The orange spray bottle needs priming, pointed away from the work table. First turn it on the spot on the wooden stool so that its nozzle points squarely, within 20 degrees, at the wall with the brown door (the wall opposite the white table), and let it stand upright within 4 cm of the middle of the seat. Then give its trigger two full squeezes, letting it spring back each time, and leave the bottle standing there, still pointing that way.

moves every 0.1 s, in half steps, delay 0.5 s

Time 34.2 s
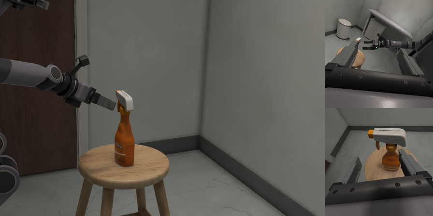C519 R458615595564546562570500428088e378566510 L390549667563507423428470438094e305596709

R512516501512518481500
R508512501508514485500
R506506501505510491500e499514524
hold
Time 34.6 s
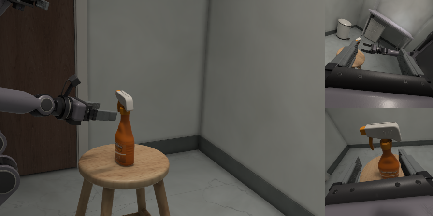C519 R461622594577522559561500421088e362583524 L390549667563507423428469438094e305597709

hold
hold
R507500505
R514500513
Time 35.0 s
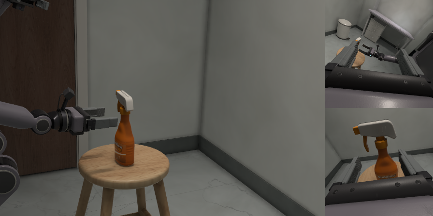C519 R463625595587505550550500413088e358591536 L390549667563507423428469438094e305597709

R522498520
R531496527e532508512
R537494528e540506512
R537494524e538504512
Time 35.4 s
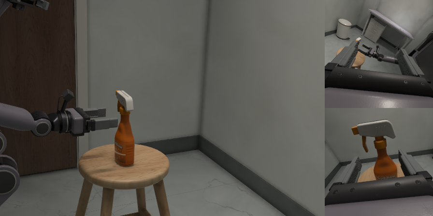C519 R464625595588503548548500412088e358592537 L390549667563507423428469438094e305597709

R528492517e527502509
R517494510e515500504
R508494503e506500501
Re502500500
